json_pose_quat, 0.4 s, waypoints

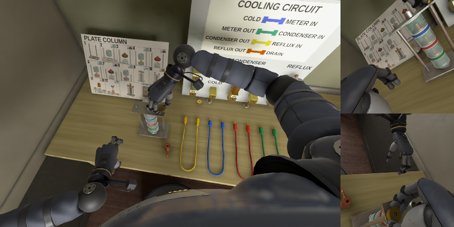R 451 -75 220, 0 0 -100, -33 95 0, 19, tips 16 30 124, 24 64 124, 6 63 124, -10 40 64, -21 39 58. L 350 134 121, 33 -7 -94, -92 19 -34, 68, tips 15 -5 125, 23 -88 125, 6 -88 125, -10 -40 66, -21 -39 60. Base. Head -15 60. Camera 116 -17 753, 49 -13 -86, -27 -96 0
{"right": {"position": [0.451, -0.075, 0.220], "rotation": [0.001, -0.166, 0.986, 0.002], "gripper": 0.019, "thumb": [0.016, 0.030, 0.124], "index": [0.024, 0.064, 0.124], "middle": [0.006, 0.063, 0.124], "ring": [-0.010, 0.040, 0.064], "little": [-0.021, 0.039, 0.058]}, "left": {"position": [0.350, 0.134, 0.121], "rotation": [0.109, -0.621, 0.765, -0.134], "gripper": 0.068, "thumb": [0.015, -0.005, 0.125], "index": [0.023, -0.088, 0.125], "middle": [0.006, -0.088, 0.125], "ring": [-0.010, -0.040, 0.066], "little": [-0.021, -0.039, 0.060]}, "base": [0.000, 0.000, 0.000], "head": [-0.268, 1.040]}

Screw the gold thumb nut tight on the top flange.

{"right": {"position": [0.450, -0.074, 0.220], "rotation": [0.000, -0.029, 1.000, -0.002], "gripper": 0.003, "thumb": [0.018, 0.062, 0.110], "index": [0.021, 0.048, 0.120], "middle": [0.005, 0.050, 0.118], "ring": [-0.010, 0.040, 0.060], "little": [-0.020, 0.040, 0.055]}, "left": {"position": [0.349, 0.134, 0.121], "little": [-0.021, -0.039, 0.059]}, "head": [-0.270, 1.038]}
